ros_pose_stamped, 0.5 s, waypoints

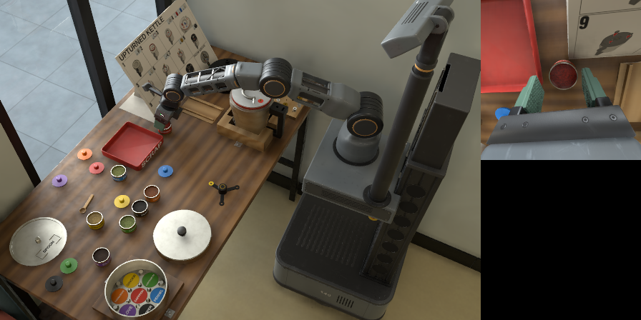R 719 172 65, 34 1 -94, 4 -100 0, 62. Base. Camera -59 1211 1420, 26 -57 -78, -91 -42 0
pose: {position: {x: 0.7192, y: 0.1721, z: 0.0645}, orientation: {x: -0.985, y: -0.019, z: -0.172, w: 0.004}}
gripper: {position: 0.0619}
base: {forward: 0.0000, left: 0.0000, turn_left: 0.000}

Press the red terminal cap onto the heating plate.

pose: {position: {x: 0.7182, y: 0.1694, z: 0.0425}, orientation: {x: -0.987, y: -0.018, z: -0.162, w: 0.004}}
gripper: {position: 0.0569}
base: {forward: 0.0007, left: 0.0000, turn_left: -0.001}
